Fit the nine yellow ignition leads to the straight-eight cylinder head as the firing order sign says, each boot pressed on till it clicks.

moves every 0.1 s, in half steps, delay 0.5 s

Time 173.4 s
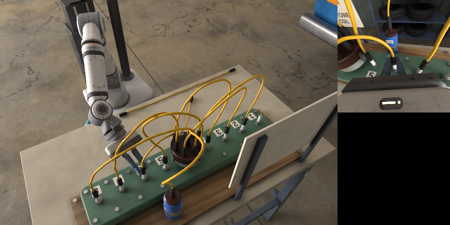C549 R475684351560549437427501432015e422629475

R498498501
R494498507
R481498520
R463496538504502501500
R446492558516508504500
R435490570527514507500
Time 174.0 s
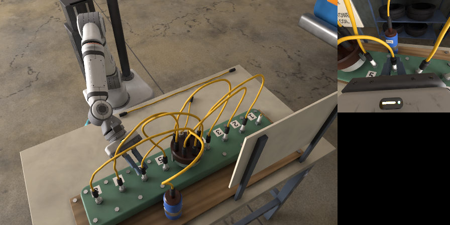C549 R475684351560549437427501431021e422628475

R429488577533516508500
R426490578535516509500
R435492585534516511500
R446494590534516511500
R467496597534516511500
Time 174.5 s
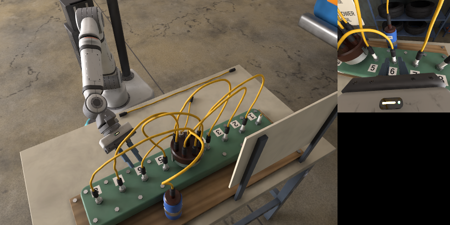C549 R466683360557554439425505434024e418625486

R491502601535516509500
R520506600535516509500
R544510594535516509500
R563514584537516509500
R574514574537516509500
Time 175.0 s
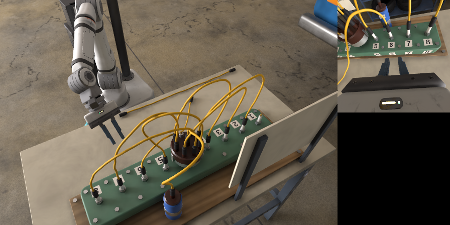C549 R450680382544575451415516449024e415623504

R579516570535516509500
R582516568535514509500
R582516568535514509500
R584516567535516509500
R584516569535516509500
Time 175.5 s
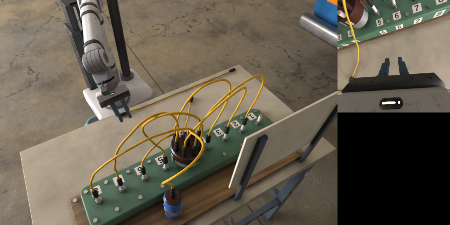C549 R459682407531591472408522469024e414623512

R584516567535516509500
R584518567535516507500
R584518567533516506500
R584518569533516506500
R582520568535516507500
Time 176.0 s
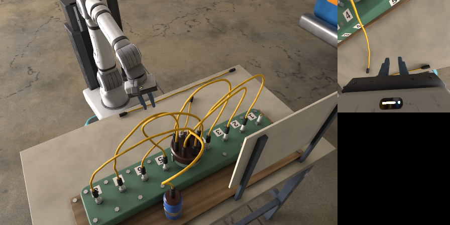C549 R480686425521598497403520489024e418623503

R580526566535516509500
R577532563533514508500
R565540554532514506500
R548546539528512505500
R531550524520510503500
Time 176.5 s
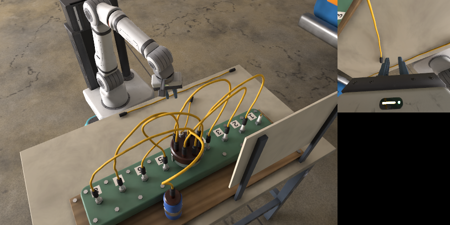C549 R502691443515596525401513509024e430625493

R517546515512506503500
R506528508
hold
R500500500500500498500
hold
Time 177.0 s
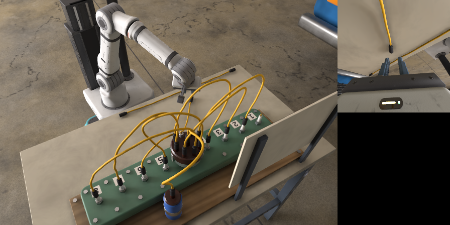C549 R518701456512587548403501523024e442629485

hold
R500512500498502501500
R498524500494502500500
R498534500
R500534500498500501500
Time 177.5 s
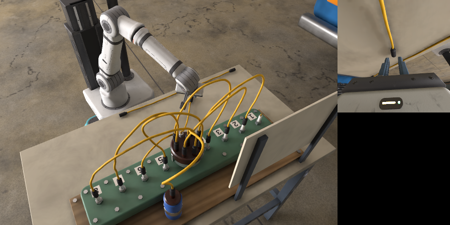C549 R520706457513585551403500525024e443630484

R502524500
hold
hold
R500500500500500500476
hold
